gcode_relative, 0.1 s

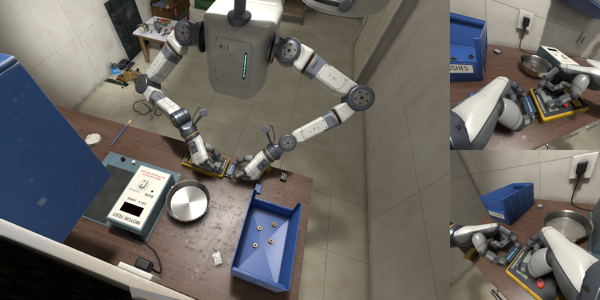R 379 50 37, -19 68 -71, 96 27 1, 12, tips 16 28 124, 15 67 126, 6 44 74, -10 40 66, -21 39 60. L 373 100 18, -2 -78 -63, -100 2 1, 22, tips 17 -23 123, 16 -78 126, 6 -43 71, -10 -40 63, -21 -39 56. Camera 799 205 757, -55 -18 -81, -32 95 1

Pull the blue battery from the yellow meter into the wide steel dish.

T1 G91 G1 X0.0 Y0.0 Z0.0 A0.0 B0.0 C0.0 S13.0
T2 G91 G1 X0.2 Y-0.1 Z1.4 A0.0 B0.0 C0.0 S6.5
T2 M100 (thumb) -1.1 0.9 0.9
T2 M100 (index) -0.2 1.0 -1.2
